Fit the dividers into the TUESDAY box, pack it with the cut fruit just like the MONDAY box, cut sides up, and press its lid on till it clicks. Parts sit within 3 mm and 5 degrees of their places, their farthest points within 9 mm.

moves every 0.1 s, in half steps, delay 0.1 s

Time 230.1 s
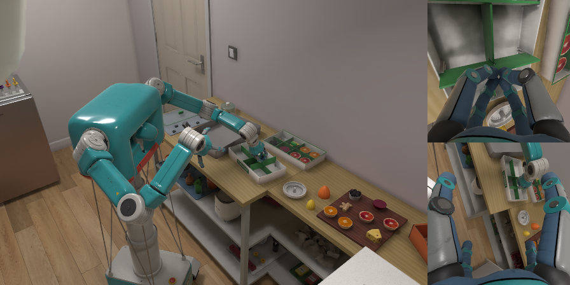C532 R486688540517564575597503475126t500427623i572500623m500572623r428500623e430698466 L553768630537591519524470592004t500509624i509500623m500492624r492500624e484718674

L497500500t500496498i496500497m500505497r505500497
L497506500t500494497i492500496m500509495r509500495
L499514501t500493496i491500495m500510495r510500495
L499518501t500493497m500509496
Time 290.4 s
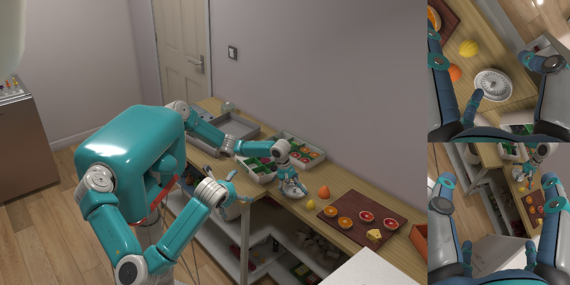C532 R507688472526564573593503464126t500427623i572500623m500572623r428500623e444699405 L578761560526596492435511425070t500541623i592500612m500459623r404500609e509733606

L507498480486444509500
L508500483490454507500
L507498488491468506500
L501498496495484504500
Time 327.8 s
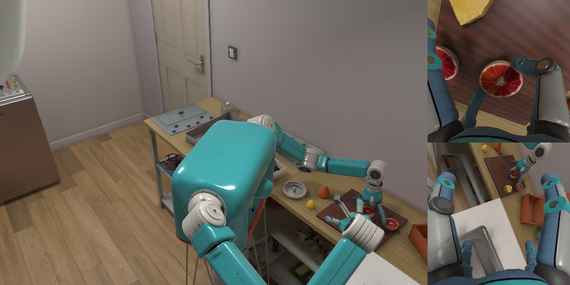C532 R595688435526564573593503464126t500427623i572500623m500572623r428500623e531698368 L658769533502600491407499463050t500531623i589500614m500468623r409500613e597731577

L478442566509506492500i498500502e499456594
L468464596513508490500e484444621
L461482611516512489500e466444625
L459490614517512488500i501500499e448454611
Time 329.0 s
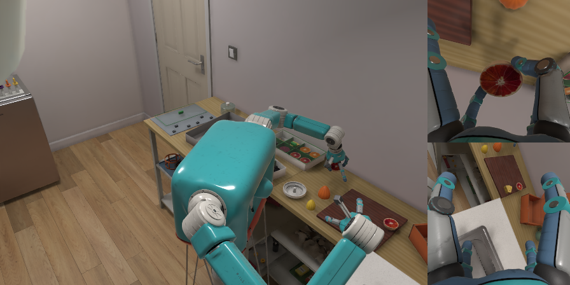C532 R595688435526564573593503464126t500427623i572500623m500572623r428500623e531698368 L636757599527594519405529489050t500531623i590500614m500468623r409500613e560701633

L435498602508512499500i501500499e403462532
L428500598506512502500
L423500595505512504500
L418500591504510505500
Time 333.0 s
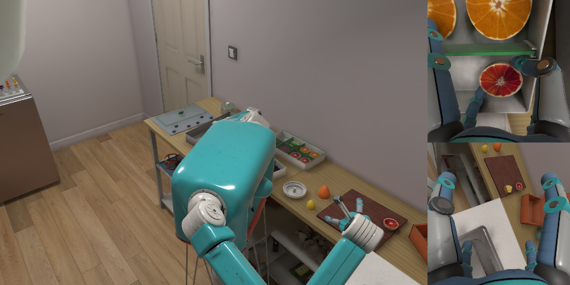C532 R595688435526564573593503464126t500427623i572500623m500572623r428500623e531698368 L543784679496600495405498531051t500531623i589500614m500467624r409500613e505716624

Lt500503500m500497500
Lt500503500m500497500
hold
hold
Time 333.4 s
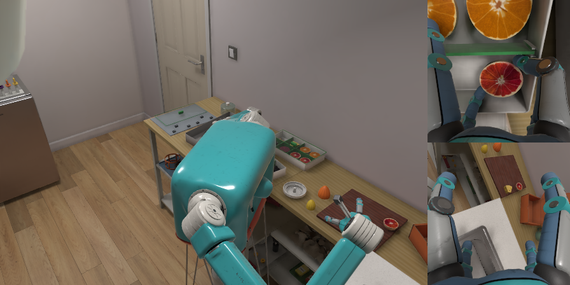C532 R595688435526564573593503464126t500427623i572500623m500572623r428500623e531698368 L543784678496600495405498531057t500534623i588500615m500464624r409500613e505716624

hold
L500494500
L500490500
L500482500t500501500i501500499
L500474500i502500498m500501500r499500499
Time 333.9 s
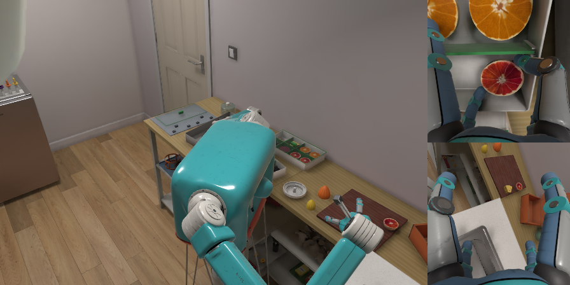C532 R595688435526564573593503464126t500427623i572500623m500572623r428500623e531698368 L543783678496600495405498531058t500535623i588500615m500463624r409500613e504716624

L498458499i505500496r497500498
L500444500t500504500i506500495m500497500r496500497
L505434496t500506500i506500495m500494500
L517430488501502498500r497500497
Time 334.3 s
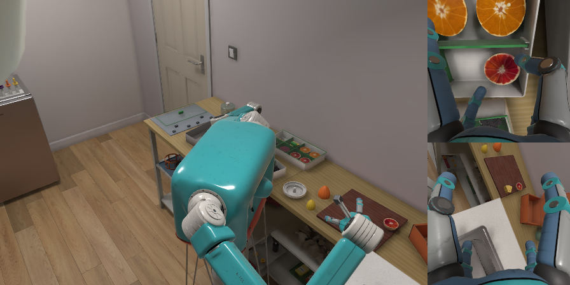C532 R595688435526564573593503464126t500427623i572500623m500572623r428500623e531698368 L544773678497600495405498531061t500537623i593500612m500463624r406500611e501710625

L549448465505508494500
R500498500 L581472443508514489500r497500497
L596488432510516487500i501500499r498500498e508532489
L600494430511516486500
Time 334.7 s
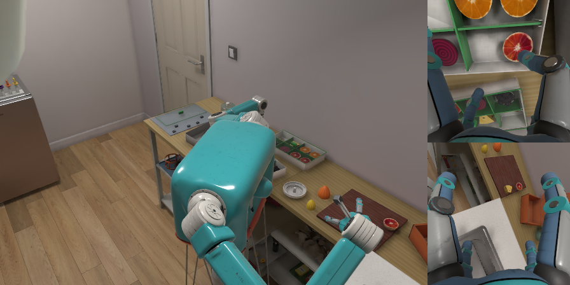C532 R595688435526564573593503464126t500427623i572500623m500572623r428500623e531698368 L554764672501600499407501536070t500541623i595500609m500458623r407500611e500710625

L600494430512516487500
L600492430512516487500r498500498
L600492430512518487500
L600494430512518487500r498500498
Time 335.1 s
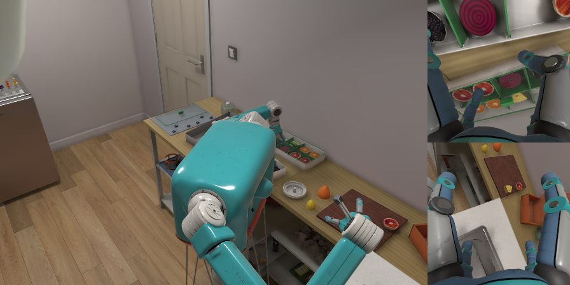C532 R595688435526564573593503464126t500427623i572500623m500572623r428500623e531699368 L579762655512599508413507549070t500541623i596500609m500458623r408500612e507718624

L600494430512516487500r498500498e556528502
L599492429513516490500r498500498e563528503
L597492425513516490500r498500498e570524503
L594494423512516491500e573520503
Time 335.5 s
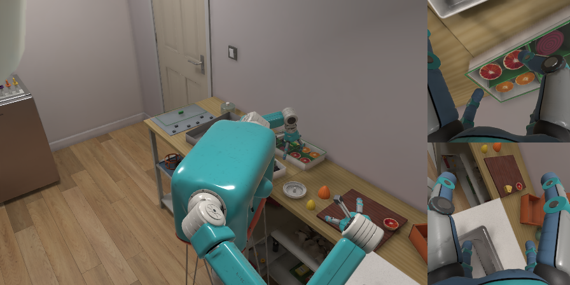C532 R595688435526564573593503464126t500427623i572500623m500572623r428500623e531698368 L601761639522596516421508560070t500541623i596500609m500458623r409500613e521723625

L589494419509516492500e578518499
L586494417508518493500r496500497e581518496
L585494414508518493500
L582496412506516495500
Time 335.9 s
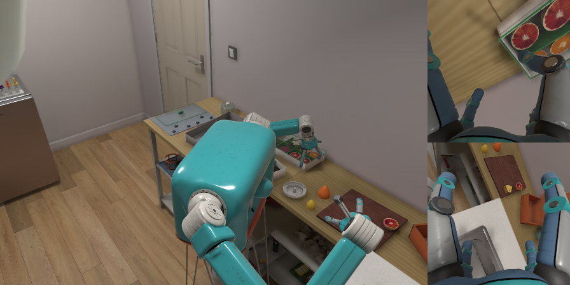C532 R595688435526564573593503464126t500427623i572500623m500572623r428500623e531699368 L618760623529594519428508569070t500541623i596500609m500458623r410500614e534726625

L577496408505516496500r497500497
L574496406504518498500r497500497
L569496402501518498500r497500497
L566498400498518499500e585516454
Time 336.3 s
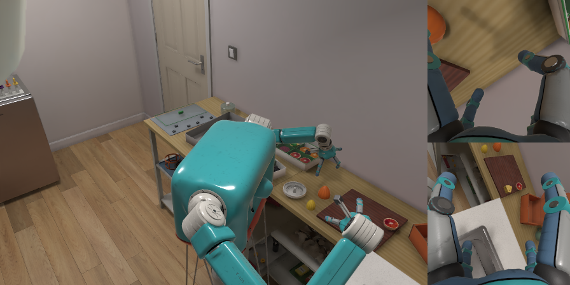C532 R595688435526564573593503464126t500427623i572500623m500572623r428500623e531699368 L636759603534592519438506578070t500541623i596500609m500458623r407500612e554728621

L561500396497518500500e581516446
L557500395497518500500e578512444
L554500393496518502500e573510440
L551500390493520502500
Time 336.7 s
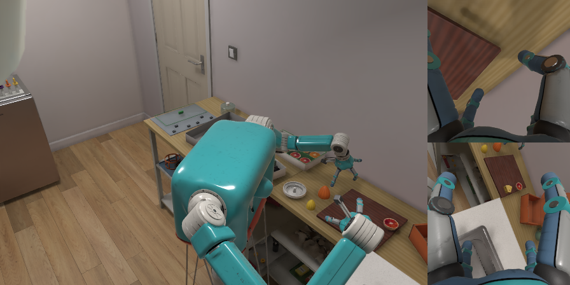C532 R595688435526564573593503464126t500427623i572500623m500572623r428500623e531699368 L651760577536592513451507587070t500541623i596500609m500458623r407500611e576732607

L549500389492520501500
L546502389492520501500
L546502389492518501500
L546500389493518502500
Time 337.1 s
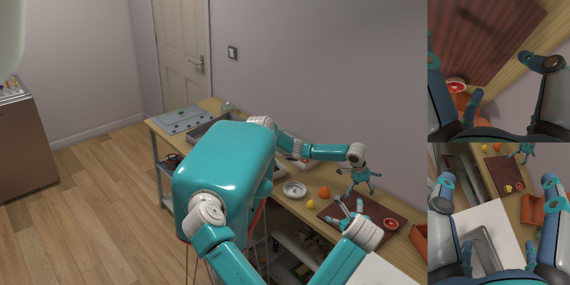C532 R595688435526564573593503464126t500427623i572500623m500572623r428500623e531698368 L661760555536593504463511592070t500541623i596500609m500458623r407500611e587732595

L545500391492520501500
L542500399493518500500
L533500420494514498500
L522498444496510499500
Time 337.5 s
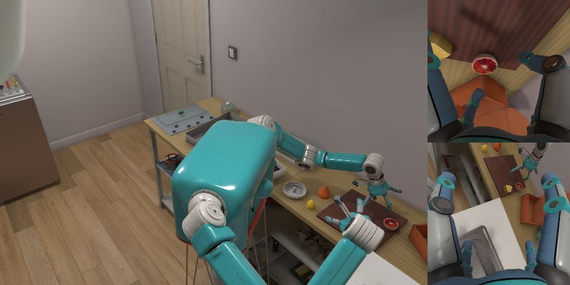C532 R595688435526564573593503464126t500427623i572500623m500572623r428500623e531698368 L671761528535594493477516596070t500541623i596500609m500458623r407500611e599729576

L511498473
hold
hold
hold
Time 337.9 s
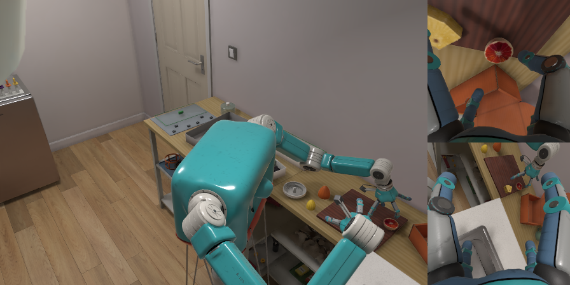C532 R595688435526564573593503464126t500427623i572500623m500572623r428500623e531698368 L674761523534593491480517597070t500541623i596500609m500458623r407500611e601728573

L499496502
L500498500500502500500
L507510500503506510500
L516522499508510519500
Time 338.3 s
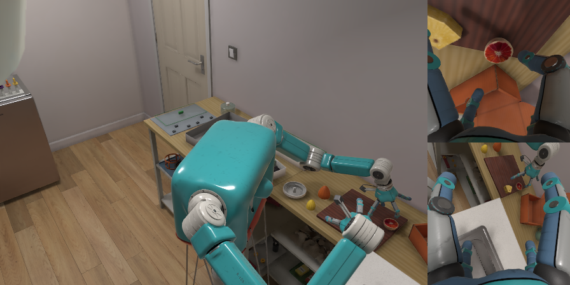C532 R595688435526564573593503464126t500427623i572500623m500572623r428500623e531699368 L674761523533594491481516597070t500541623i596500609m500458623r407500611e602727572

L522528497511514526500
L522532497509516527500
L520536497508516526500
L517538498506514522500
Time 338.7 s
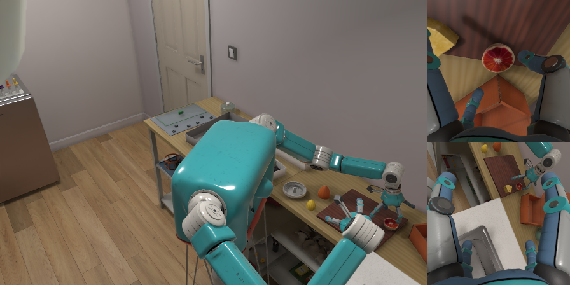C532 R595688435526564573593503464126t500427623i572500623m500572623r428500623e531698368 L678769522515599495490506599070t500541623i596500609m500458623r407500611e609718561

L510536500503508512500
L503532502502502504500
L500528503
L500522500
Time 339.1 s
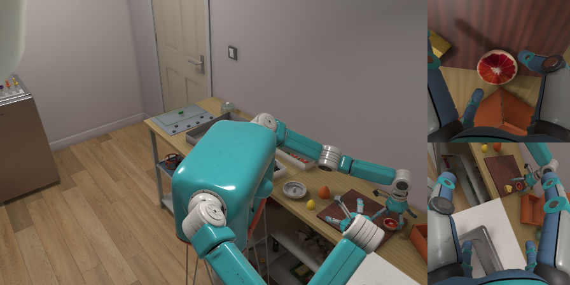C532 R595688435526564573593503464126t500427623i572500623m500572623r428500623e531698368 L680776522506600497495503600070t500541623i596500609m500458623r407500611e611714554

L499512502
hold
hold
Lt500496500m500504500
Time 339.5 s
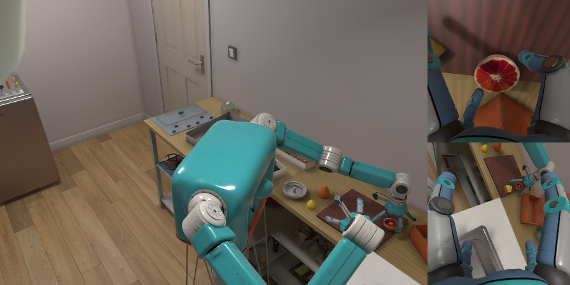C532 R595688435526564573593503464126t500427623i572500623m500572623r428500623e531698368 L681780522506600497495503600070t500541623i596500609m500458623r407500611e611714552

Lt500495500m500505500
Lt500495500m500505500
Lt500494500m500505500
Lt500494500m500506500
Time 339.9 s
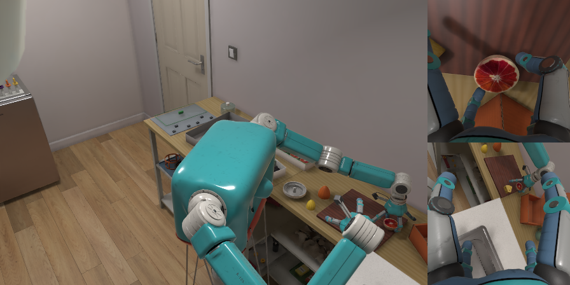C532 R595688435526564573593503464126t500427623i572500623m500572623r428500623e531698368 L681780522507600497494503600061t500537624i596500609m500462624r407500611e611714552

Lt500494500m500506500
Lt500494500m500506500
Lt500497499m500504499
Lt500496498i497500503m500506498r499500499
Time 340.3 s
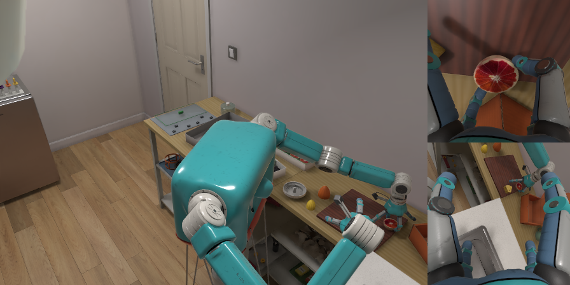C532 R595688435526564573593503464126t500427623i572500623m500572623r428500623e531698368 L681780522507600497494503600052t500531624i596500609m500466624r407500611e611714552

Li495500504r501500500
Lt500494499i495500504m500508498r501500501
Li496500503r501500500
Li495500503
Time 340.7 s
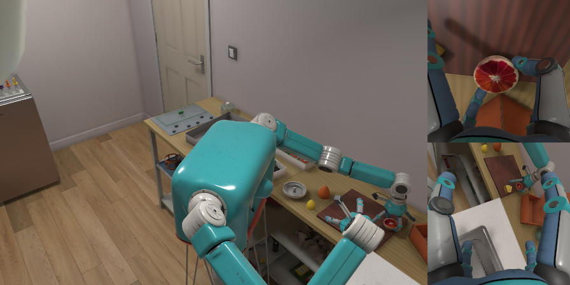C532 R595688435526564573593503464126t500427623i572500623m500572623r428500623e531699368 L681780522506600497494503600051t500531623i591500612m500467623r410500614e611714552

L498492499
L498472499i497500503r503500502
L499450502
L498434503
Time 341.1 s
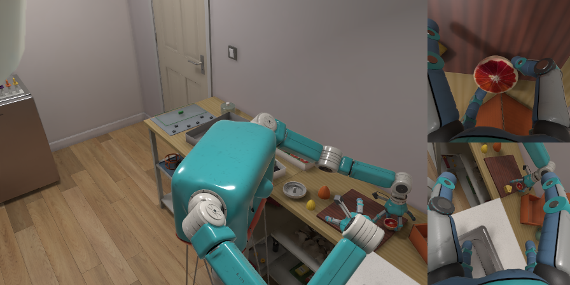C532 R595688435526564573593503464126t500427623i572500623m500572623r428500623e531698368 L681776522507600497495503600050t500530624i588500615m500467623r411500614e611714554

L495426506i501500499r502500502
L483430530502496497500i503500498
L467442557504490491500
L453464585507488488500
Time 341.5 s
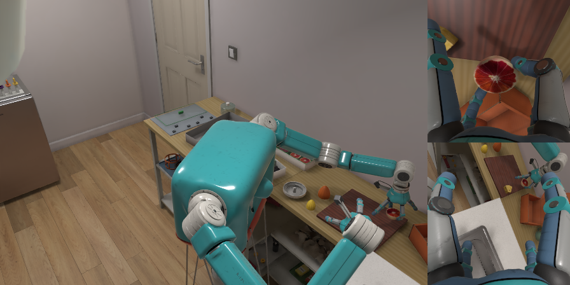C532 R595688435526564573593503464126t500427623i572500623m500572623r428500623e531699368 L678762526509600499492502600050t500530624i588500616m500467623r413500616e610717566

L448482599506486485500r500500499
L444492603506484485500
L443492605506484485500
L443490605506486485500r499500500
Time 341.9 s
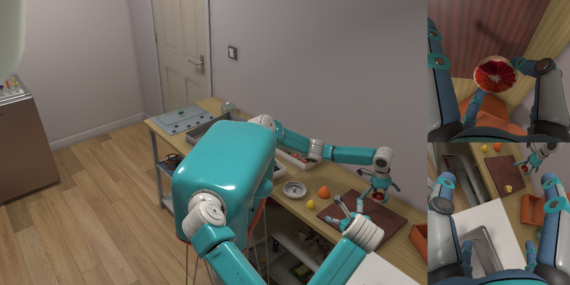C532 R595688435526564573593503464126t500427623i572500623m500572623r428500623e531699368 L669759545518598504482499598050t500530624i590500614m500467623r414500616e601723584

L444490603505486484500e426518587
L443492602504482485500
L438494601502478487500
L435494599500474487500r500500499
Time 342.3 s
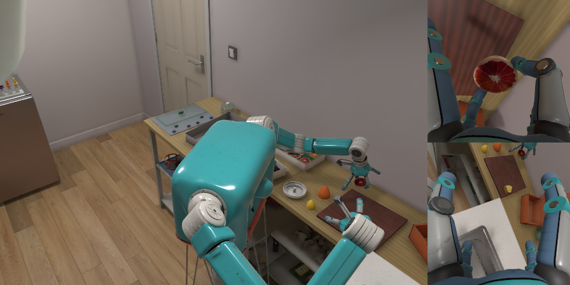C532 R595688435526564573593503464126t500427623i572500623m500572623r428500623e531699368 L656758571529595511468499595050t500530624i590500614m500467623r412500616e581727608

L432494596494472488500
L429494594490468490500e401510548
L426496592489462492500m500507499r500500501
L422498589488456493500
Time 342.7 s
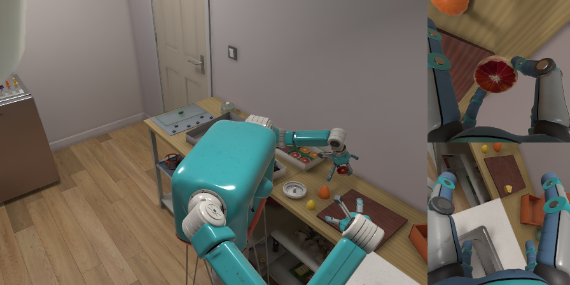C532 R595688435526564573593503464126t500427623i572500623m500572623r428500623e531699368 L641757593534593514447507584050t500530624i590500614m500467623r413500615e559729619

L419498587485454494500
L416500584484450495500r499500499
L413500582481446498500r497500498
L415500576480444500500
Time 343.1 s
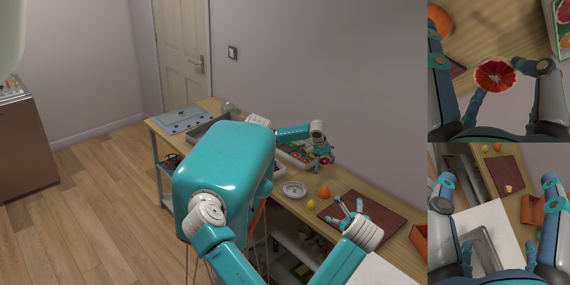C532 R595688435526564573593503464126t500427623i572500623m500572623r428500623e531699368 L623757612532593515421518558050t500530624i590500614m500467624r413500616e538731621

L416500572480442500500
L418500566480442500500e429496494
L418500561480442503500e430476507
L421500558482442504500e436468512
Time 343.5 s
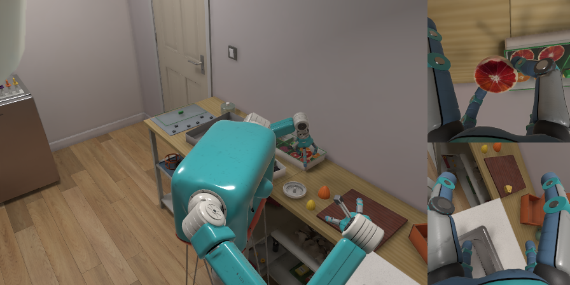C532 R595688435526564573593503464126t500427623i572500623m500572623r428500623e531698368 L605758628526596512404524516050t500530624i590500614m500467624r410500614e522730620

L423502555484442505500e439464511
L426500552485444506500e448474503
L425500553485442506500
L426502552485442506500e459486494
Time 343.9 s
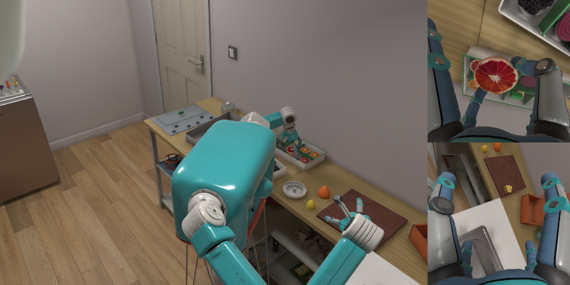C532 R595688435526564573593503464126t500427623i572500623m500572623r428500623e531698368 L588758640517598509406519471050t500530624i590500614m500467624r410500614e511725620

L423502552488442509500e457474500
L425500553491442508500e464480498
L425500553491440508500
L426500552493440510500
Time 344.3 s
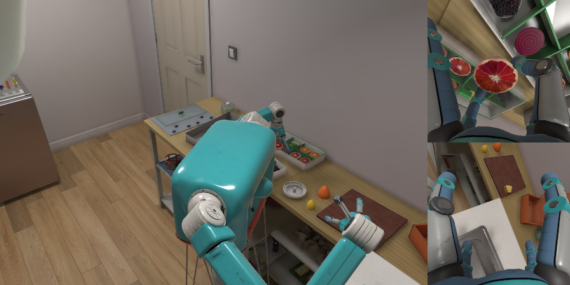C532 R595688435526564573593503464126t500427623i572500623m500572623r428500623e531698368 L573759650509599506424510436050t500530624i590500614m500467624r410500614e504721620

L426502552493442510500
L427510550496444509500
L433520545497450510500
L457530530500468507500
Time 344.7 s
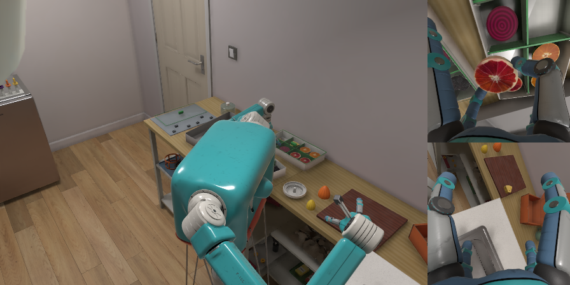C532 R595688435526564573593503464126t500427623i572500623m500572623r428500623e531699368 L557761661500600502458501409050t500530624i590500614m500467624r410500614e500720619

L482534514500484503500
L495522504
hold
hold
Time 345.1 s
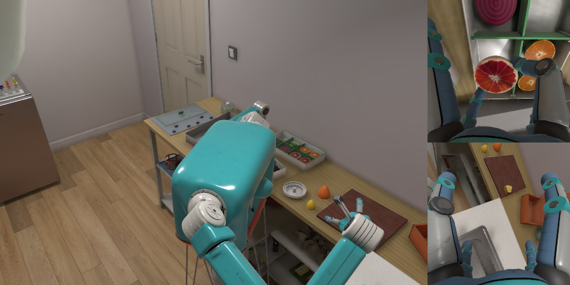C532 R595688435526564573593503464126t500427623i572500623m500572623r428500623e531699368 L551767665496600501474500404050t500530624i590500614m500467624r410500614e500722617

hold
L500514500
L500532500498502499500
L498544499
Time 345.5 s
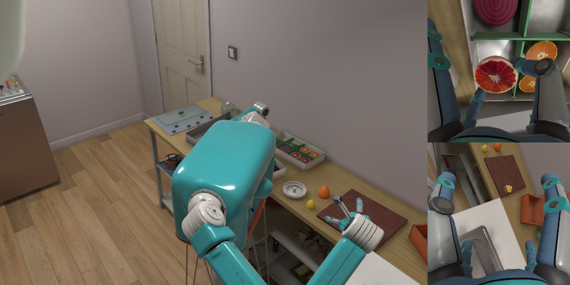C532 R595688435526564573593503464126t500427623i572500623m500572623r428500623e531699368 L551771665497600500473499404050t500530624i590500614m500467624r410500614e500723617

L498544499
L498542499
L500536500
L500528500
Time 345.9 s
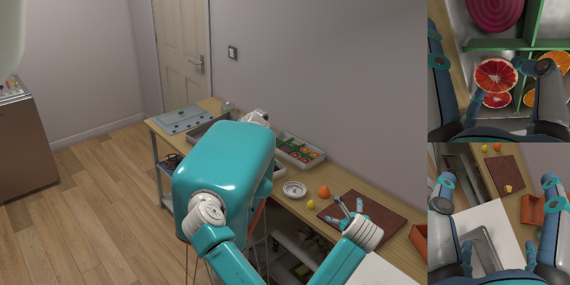C532 R595688435526564573593503464126t500427623i572500623m500572623r428500623e531699368 L551780665497600500473499404050t500530624i590500614m500467624r410500614e502726615

L500518500
L499508502
hold
hold
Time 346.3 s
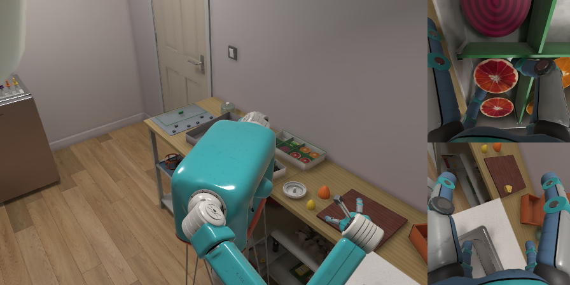C532 R595688435526564573593503464126t500427623i572500623m500572623r428500623e531699368 L551783665497600500473499404050t500530624i590500614m500467624r410500614e502727614

hold
Lt500498499m500504499
Lt500499500m500501500
Lt500502500m500498500
Lt500503500m500497500
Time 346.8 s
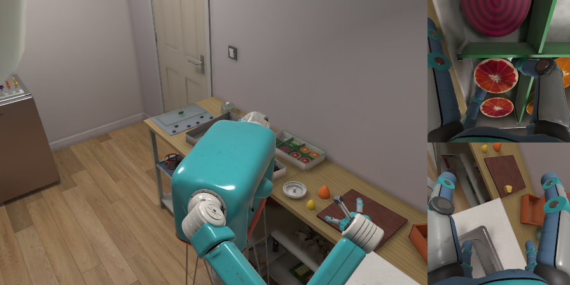C532 R595688435526564573593503464126t500427623i572500623m500572623r428500623e531699368 L551783665497600500473499404052t500531624i590500614m500466624r410500614e502727614

Lt500504500m500496500
hold
L500498500m500497500
Lm500497500
L500496500m500497500
L500492500
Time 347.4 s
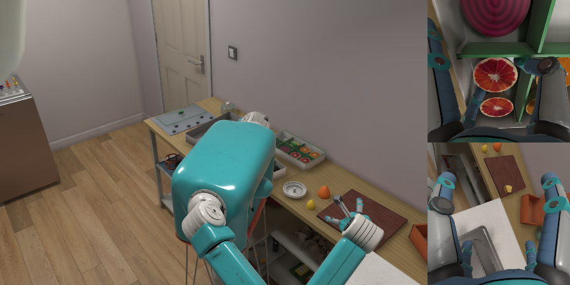C532 R595688435526564573593503464126t500427623i572500623m500572623r428500623e531699368 L551783665497600500473499404059t500535624i590500614m500463624r410500614e502727614

L500486500
L500478500m500498500
L500466500m500500499
L499452502t500501500i503500498m500503500r497500498
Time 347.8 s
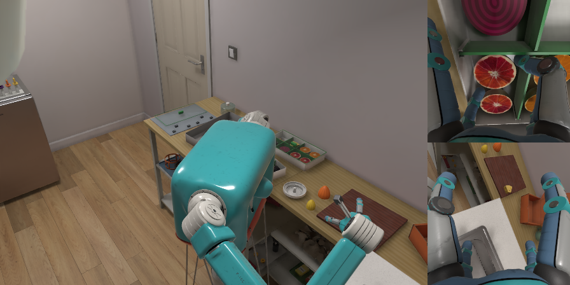C532 R595688435526564573593503464126t500427623i572500623m500572623r428500623e531699368 L551780665497600500473499404061t500535624i590500614m500461624r410500614e501726615

L500446500i504500496r496500496
L500452500t500500499i504500496m500503500r496500496
L500466500i504500496r496500496
hold
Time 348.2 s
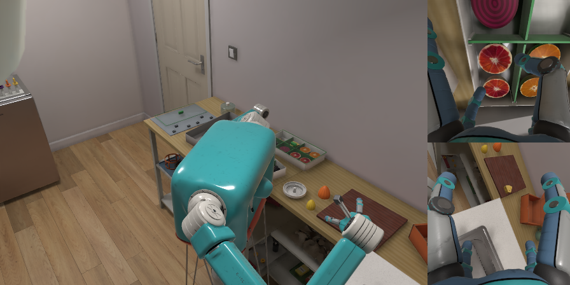C532 R595688435526564573593503464126t500427623i572500623m500572623r428500623e531699368 L551770665497600500473499404059t500536623i593500611m500464623r407500611e500722617

Li502500498r498500498
hold
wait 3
L498498499i500500501r500500501
hold
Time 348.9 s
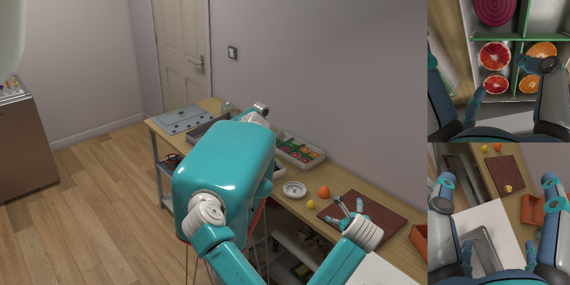C532 R595688435526564573593503464126t500427623i572500623m500572623r428500623e531699368 L551769665497600500473499404058t500535623i596500608m500464623r404500608e500722617

L497498500i501500500r499500500
hold
hold
hold
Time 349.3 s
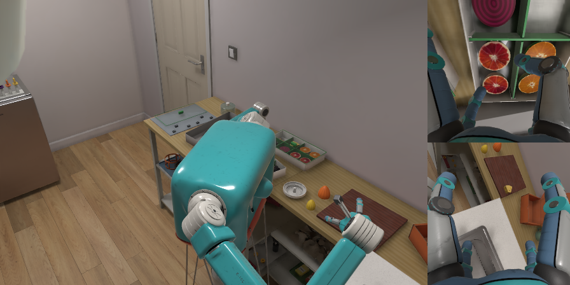C532 R595688435526564573593503464126t500427623i572500623m500572623r428500623e531699368 L551769665497600500473499404058t500535623i596500609m500464623r404500609e500722617

Lt500506502i497500502m500495501r503500502
Lt500515503i490500507m500483503r510500507
Lt500529502i483500511m500472502r517500511
Lt500528499i482500510m500471499r518500510
Lt500523497i488500506m500478497r512500506
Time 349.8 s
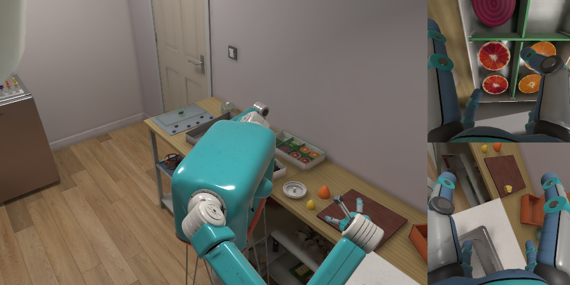C532 R595688435526564573593503464126t500427623i572500623m500572623r428500623e531699368 L551769665497600500473499404099t500557626i581500620m500444627r419500620e500722617

Lt500511497i495500501r505500501
Li500500499r500500499
Li503500497r497500497
L503496500t500496500i500500497m500504499r500500497
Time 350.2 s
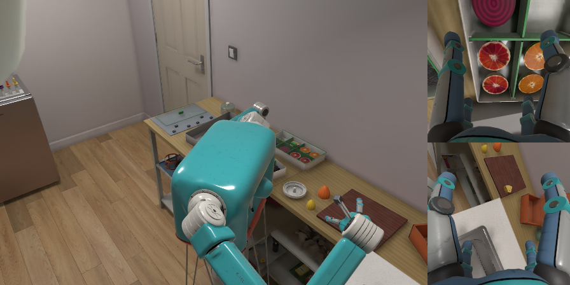C532 R595688435526564573593503464126t500427623i572500623m500572623r428500623e531699368 L551769665497600500473499404126t500572623i569500626m500428624r431500626e500722617

L514480491500508497500t500487500i491500497m500512499r509500497
L531466479501518496500t500487500
L560472460503532492500t500490500i491500499m500511500r509500499
L587486445506546489500t500494500i490500500m500512500r510500500
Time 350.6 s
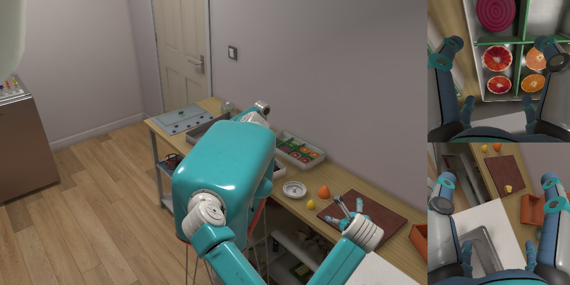C532 R595688435526564573593503464126t500427623i572500623m500572623r428500623e531699368 L554765663499600500467500406110t500561623i562500624m500438623r438500624e500722618

L599492439510552487500t500495500i488500500m500512500r512500500
L600494438511554488500t500495500i489500500m500512500r511500500
L598494436511554488500t500494500i489500500m500512500r511500500
L598492436511552488500t500493500i488500500m500512500r512500500
